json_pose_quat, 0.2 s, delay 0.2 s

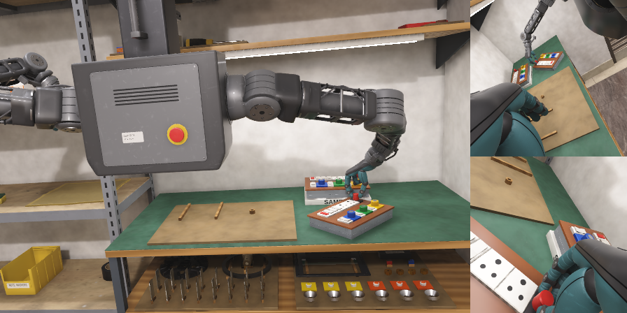R 480 -549 70, -2 -1 -100, 61 79 -2, 11, tips 15 35 123, 24 63 125, 6 59 124, -10 41 58. L 261 381 418, 2 1 -100, -18 98 0, 96, tips 15 12 123, 21 -106 124, 4 -106 125, -13 -107 122. Base. Camera -923 -302 538, 97 13 -21, 12 -99 -8
{"right": {"position": [0.480, -0.549, 0.070], "rotation": [0.008, -0.324, -0.946, 0.007], "gripper": 0.011, "thumb": [0.015, 0.035, 0.123], "index": [0.024, 0.063, 0.125], "middle": [0.006, 0.059, 0.124], "ring": [-0.010, 0.041, 0.058]}, "left": {"position": [0.261, 0.381, 0.418], "rotation": [0.010, -0.091, 0.996, 0.003], "gripper": 0.096, "thumb": [0.015, 0.012, 0.123], "index": [0.021, -0.106, 0.124], "middle": [0.004, -0.106, 0.125], "ring": [-0.013, -0.107, 0.122]}, "base": [0.000, 0.000, 0.000]}

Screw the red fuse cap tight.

{"right": {"position": [0.477, -0.548, 0.069], "rotation": [0.006, -0.583, -0.813, 0.007], "gripper": 0.000, "thumb": [0.018, 0.061, 0.112], "index": [0.022, 0.047, 0.119], "middle": [0.006, 0.049, 0.119], "ring": [-0.010, 0.042, 0.056]}, "left": {"position": [0.261, 0.382, 0.419]}}
